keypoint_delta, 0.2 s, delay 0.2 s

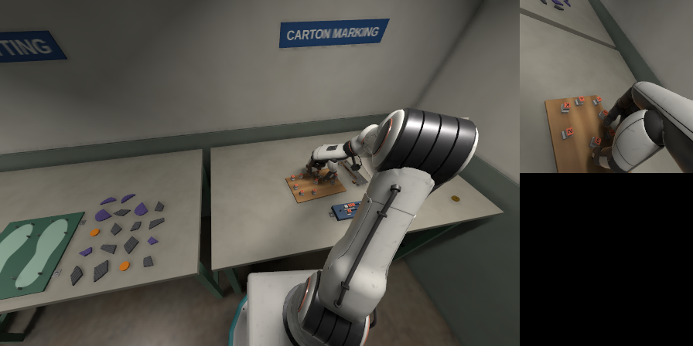R 276 656 582, -1 100 1, -85 -1 53, 27, tips 21 33 177, 22 100 178, 9 62 106, -14 57 94, -30 55 85. Base. Camera 729, 0 74 67, 100 0 0

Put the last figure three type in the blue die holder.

R503506501491500507508500496t501506500i500493500m500500500r500500499l500500500 B500500500
